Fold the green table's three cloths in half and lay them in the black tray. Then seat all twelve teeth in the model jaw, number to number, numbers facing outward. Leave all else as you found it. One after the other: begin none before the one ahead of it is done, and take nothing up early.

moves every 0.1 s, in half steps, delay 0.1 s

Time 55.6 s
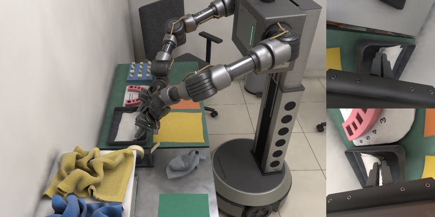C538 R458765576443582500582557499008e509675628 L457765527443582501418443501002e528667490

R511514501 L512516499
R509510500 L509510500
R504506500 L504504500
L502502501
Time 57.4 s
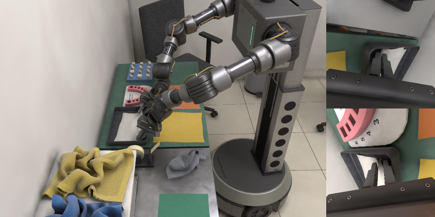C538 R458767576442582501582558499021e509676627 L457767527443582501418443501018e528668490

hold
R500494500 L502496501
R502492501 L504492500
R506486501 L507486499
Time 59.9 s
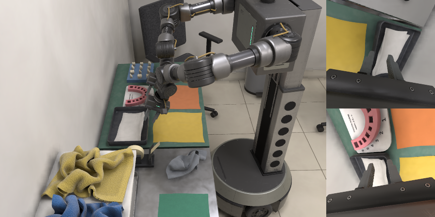C538 R472747586456590501590544499032e502660641 L472747538457590500410457501032e526651491

R515504520500500496503e497490516 L449514482501500498484
R525510536500500491500e495486529 L438518477500500496500
R534512550499500488504e494480539 L440518478500500496493
R546516566499500484500e495486557 L441518479500500496500
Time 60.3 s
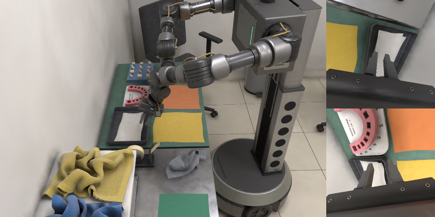C538 R476749592461592501592539499038e501658647 L462750534459591501409459501010e524654495

R554516577500500482503e496494573 L439514480500500496492
R560520582500500478500e500504584 L439516480
R562520587500500478504e505508587 L442518481501500498500
R565522591498500477500e511508594 L451528486
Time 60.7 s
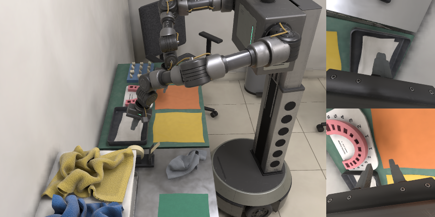C538 R487752608473596501596527499045e501658664 L449754529462592501408462501000e522660504

R566520589498500477503e516512596 L464538492
R563518586500500478500e519512585 L473540496
R558518579501500480500 L475538497
R549516568500500482500 L478534496
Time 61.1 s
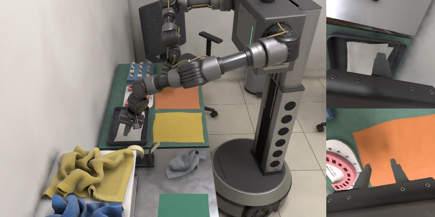C538 R501756627489599500599511499048e504660683 L441762527462593501407462501000e521669515

R541512557499500484500 L481528498
R530508543500500487500 L487522496498500499500
R518506527501500494503 L491514500
R510504511 L495504502499500502500
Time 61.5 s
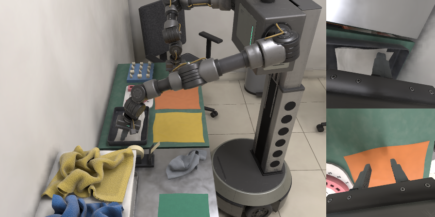C538 R508759638499600499600501499048e508661692 L438767527463593501407463501000e523680528

R505500503501500498500
R501498498
L501502498
hold
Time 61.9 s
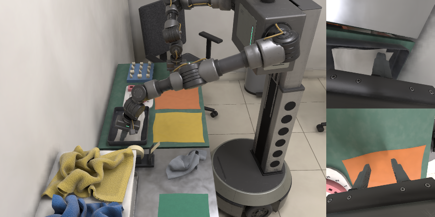C538 R509759639500600500600500499051e508662693 L437767527462592501408462501000e523680528

hold
hold
hold
hold
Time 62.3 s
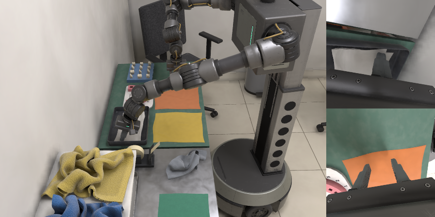C538 R509759639500600500600500499051e508662693 L437768527462592500408462501000e523680528

hold
R500500500 L499500497
L500500496
R499500497
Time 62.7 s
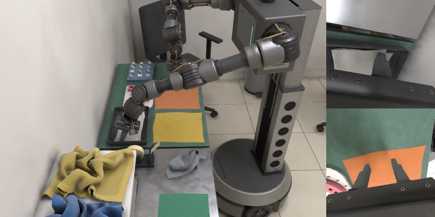C538 R509759639500600500600500499051e508662693 L437768527462592500408462501000e523680528

hold
R500500500
hold
L500502500
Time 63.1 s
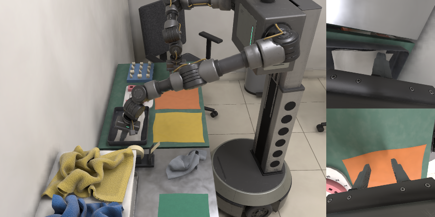C538 R509759639500600500600500499051e508662692 L437768527462592500408462501000e523680528

hold
L500502500
L500502500
L500504500
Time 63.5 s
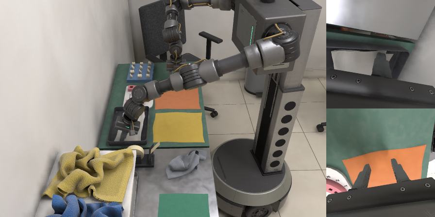C538 R509759639500600500600500499051e508662693 L437768527462592500408462501000e524681529

L496502503
L494502504
hold
L497502501
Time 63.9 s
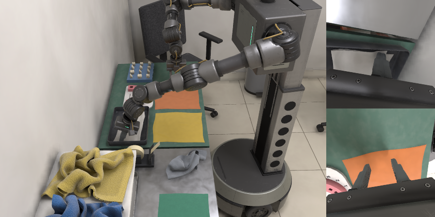C538 R509759639500600500600500499051e508662693 L436768527462592500408462501000e524683531

hold
hold
hold
hold
L498502499500500504500
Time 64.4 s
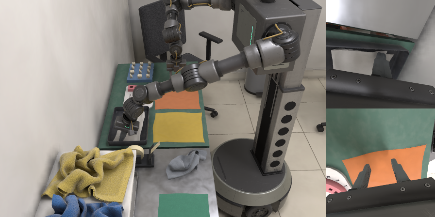C538 R509759639500600500600500499051e508662693 L436768527462592500408462501000e525683531

L496502500501500507500
L497500501501500507500
L497500501501500507500
L496502500501500507500
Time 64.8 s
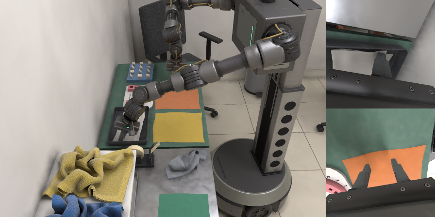C538 R509759639500600500600500499051e508662693 L435768527457590501410457501000e524683530

L496500500499500506500
L497500501499500506500
L497500501501500507500
L496500500501500507500
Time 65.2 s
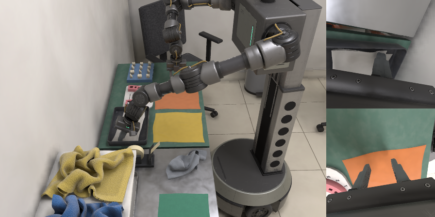C538 R509759639500600500600500499051e508662693 L435768528453588501412453501000e524681522

L496498500501500507500
hold
hold
hold
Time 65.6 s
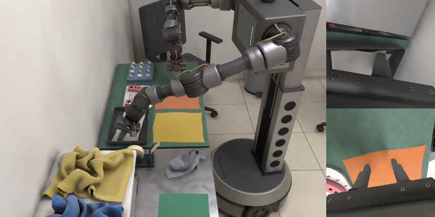C538 R509759639500600500600500499051e508662693 L434768528450587501413450501000e524681517

hold
L504482502499500497500
L507466503498500495510
L521458512498500495507e490454460
L537462524499500493509
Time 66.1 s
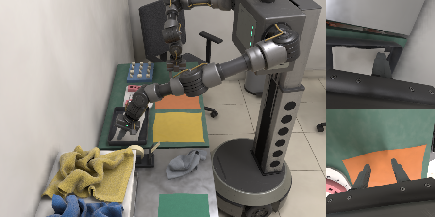C538 R509759639500600500600500499051e508662693 L435764528452588501412452501002e523675513

L544464528500500491500
L543464530502500492507
L545464531500500491500
L548468534500500491512
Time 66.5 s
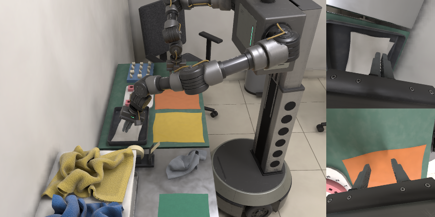C538 R509759639500600500600500499051e508662693 L444756535456590500410456501004e523667505

L557482547500500487500
L571500560501500485511
L576508568501500485500
L576510568499500484505
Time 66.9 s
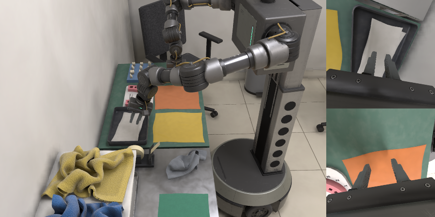C538 R509759639500600500600500499051e508662693 L457753545465594501406465501022e522665506

L575510565499500484500
L572510563499500484505
L567508559501500485500
L566506556501500485504
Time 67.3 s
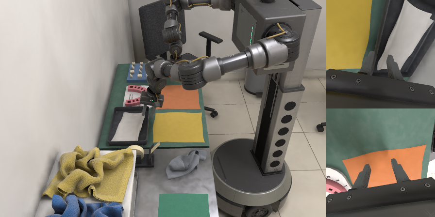C538 R509759639500600500600500499051e508662693 L472755559475597500403475501032e521666513

L565506553500500487500
L559506553499500488503
L555506551499500488500e496496540
L555506546500500487504e496492540
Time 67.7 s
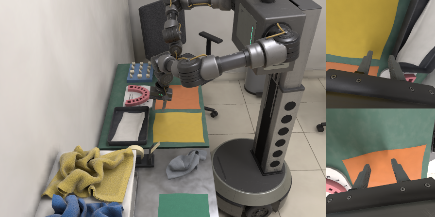C538 R509759639500600500600500499051e508662692 L485757571484599500401484501039e520667521

L554506546501500489500e496492540
L551506542501500489503e496488540
L544504537500500491500e498494537
L541502535500500491500e501502531
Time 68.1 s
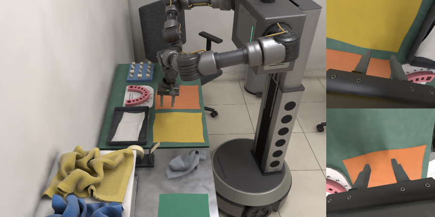C538 R509759639500600500600500499051e508662692 L496758580492600500400492501046e520665528

L539504534500500491500e502506528
L535504530501500494504e500498527
L530502525501500494500
L525502521501500494500
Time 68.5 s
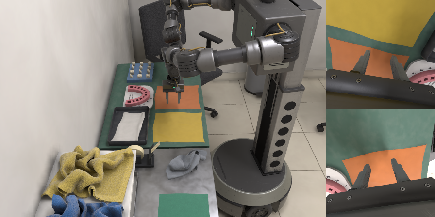C538 R509759639500600500600500499051e508662693 L504759587497600500400497501050e520666534

L519502516500500496500
L515502511
L508500506
hold
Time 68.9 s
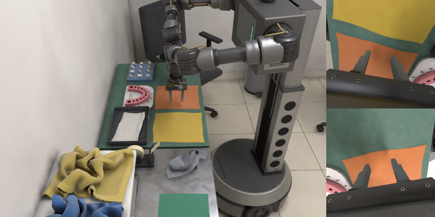C538 R509759639500600500600500499051e508662693 L508759590500600500400500501050e520667536

hold
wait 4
L499500502
hold
L500500500
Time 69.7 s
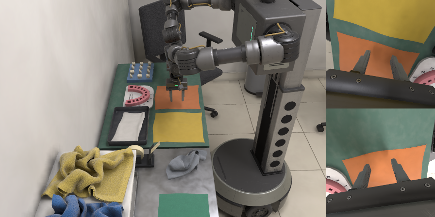C538 R509759639500600500600500499051e508662693 L507759591500600500400500501050e520666537

hold
R501504498 L500502500
R502520501 L500520500
R504536502 L502538501
R504542502 L502542501
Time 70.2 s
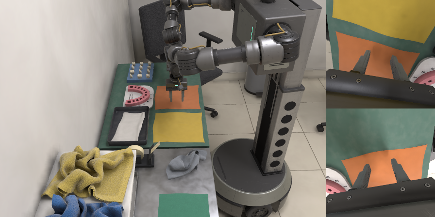C538 R509762639500600500600500499051e508665692 L507762590500600500400500501050e521669537

R502536501 L503536499
R502528501 L501528498
R502518501 L503520499
R500510500 L500510500
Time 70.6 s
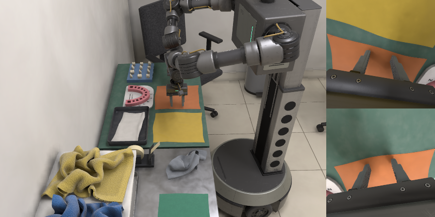C538 R510769639500600500600500499051e509669692 L508769591500600500400500501050e522673538

hold
hold
hold
R500500500 L501502498
R500502500 L500504500
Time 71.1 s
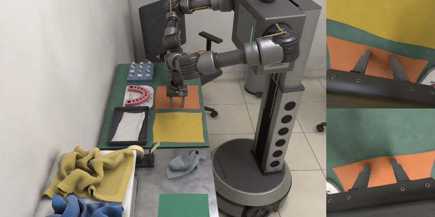C538 R510770639500600500600500499051e509670692 L508770591500600500400500501050e522674538

R500506500 L500506500
R500506500 L500506500
R502506501500500500497 L500508500
R502508501500500500496 L500508500
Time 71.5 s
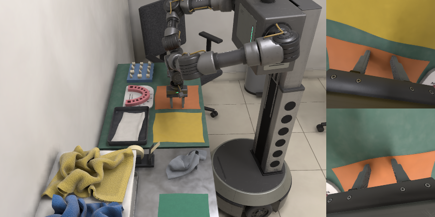C538 R509771639500600500600500499051e509670692 L508771591500600500400500501050e522674539

R500508500500500500490
R500508500500500500510
R500506500500502500508
hold
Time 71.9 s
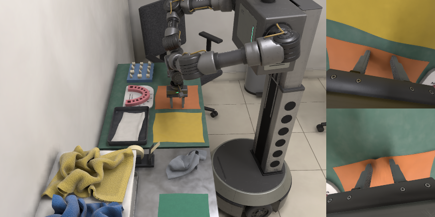C538 R510771639500600500600500499043e509670691 L508771591500600500400500501050e522674539

R500508500
hold
hold
R499506502500500500492 L500508500501500498494
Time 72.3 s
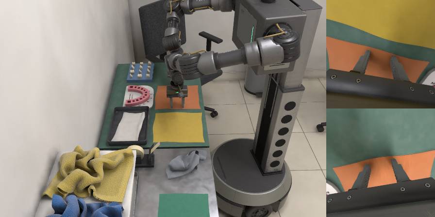C538 R510771639500600500600500498051e509670691 L508771591500600500400500501050e522674539

hold
hold
hold
R497506501500500500495 L503506499498500499494
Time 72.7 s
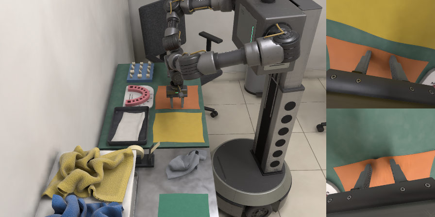C538 R510771639500600500600500498044e509670691 L508771591500600500400500501045e522674539

hold
hold
R498500499 L498500499500500500500
hold
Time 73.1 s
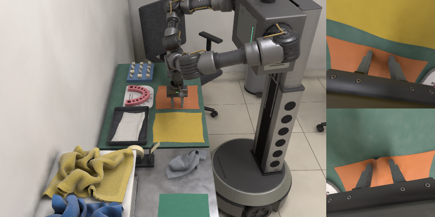C538 R510771639500600500600500498040e509670691 L508771591500600499400500501040e522674539

R500502500
hold
L500502500
hold
R500502500 L500504500
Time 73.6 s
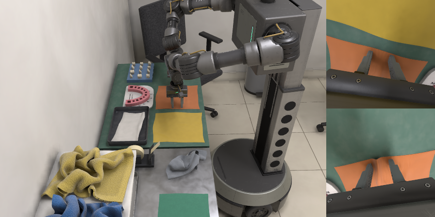C538 R510771639500600500600500498039e509670691 L508771591500600499400500501039e522674539

R500504500
R500506500 L500506500
hold
hold
R500506500500500500494 L500506500500500500494
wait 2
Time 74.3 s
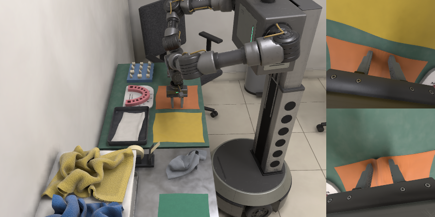C538 R510771639500600500600500498039e509670691 L508771591499600499400499501034e522674539

hold
R497506501500500500494 L500508500500500500494
hold
R497506501500500500494 L498506499500500500494
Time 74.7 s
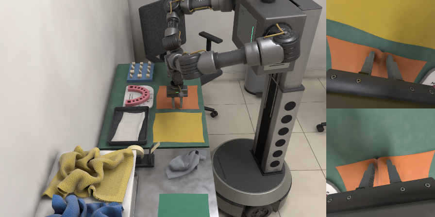C538 R510771639500600500600500498029e509670691 L508771591499600499400499501029e522674539

hold
R499506502500500500493 L498506499500500500494
hold
R499506502500500500495 L498508499500500500494
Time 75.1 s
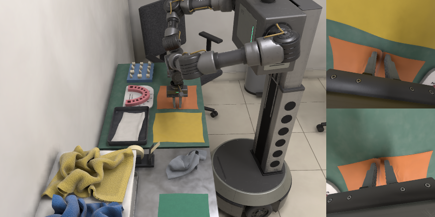C538 R510771639500600500600500499019e509670691 L508771591499600499400499501020e522674539

hold
R499506502500500500494 L500506500500500500494
hold
R500506500500500500497 L498506499500500500497
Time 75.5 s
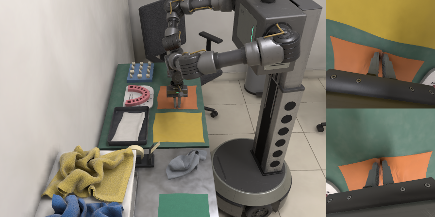C538 R510771639500600500600500499010e509670691 L508771591499600499400499501009e522674539

hold
hold
hold
hold
R502506501499500497490 L500508500
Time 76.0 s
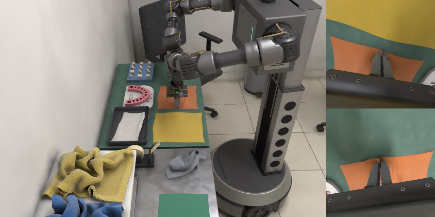C538 R509771639499600500600501499006e509670691 L508771591499600499400499501004e522674539

hold
L500506500
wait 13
R502508501
hold
R504506502
L500508500
hold
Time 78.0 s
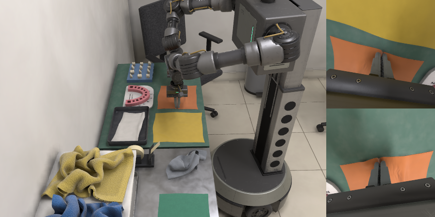C538 R509771639500600500600500499002e509670691 L508771591499600499400499501003e522674539

L500506500
hold
hold
hold
hold
hold
R502508501
hold
R502506501
hold
hold
hold
hold
hold
L500508500
hold
L500506500
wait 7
L500508500
hold
L500506500
hold
hold
hold
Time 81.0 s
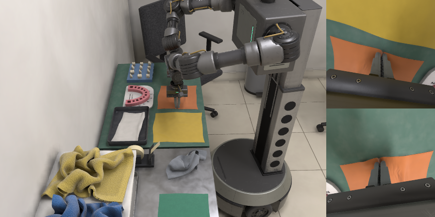C538 R509771639500600500600500499002e509670691 L508771591499600499400499501004e522674539

hold
hold
R502506501500500500514
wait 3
R502504501501500498518
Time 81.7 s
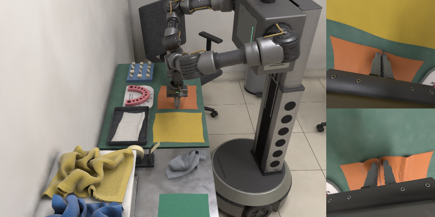C538 R509771639500600500600500499015e509670691 L508771591499600499400499501004e522674539

hold
hold
hold
R500506500500500500511
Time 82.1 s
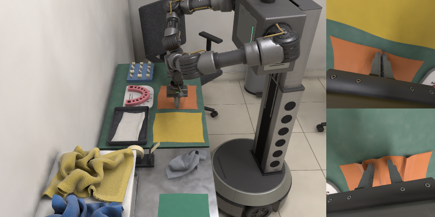C538 R510771639500600500600500499033e509670691 L508771591499600499400499501004e522674539

hold
hold
R500504500
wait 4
R502498501
R506496501498500499500
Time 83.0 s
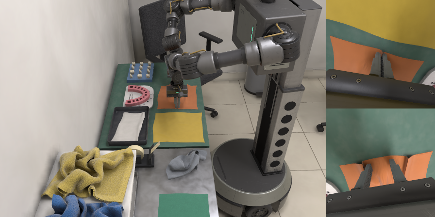C538 R510770639500600501600500499044e509670691 L508771591499600499400499501004e522674539

R508496502
R511498501
R507502499
R503506499
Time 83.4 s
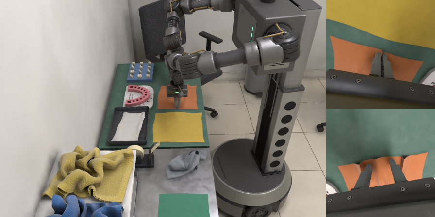C538 R512770639500600500600500499044e510670692 L508771591499600499400499501004e522674539

hold
hold
hold
R498502499
R498504499
R500506500
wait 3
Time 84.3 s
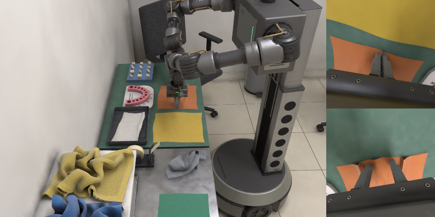C538 R512771639500600500600500499044e510671692 L508771591499600499400499501004e522674539

R498508499500500500494
hold
R498506499
hold
R499506502498500499494
hold
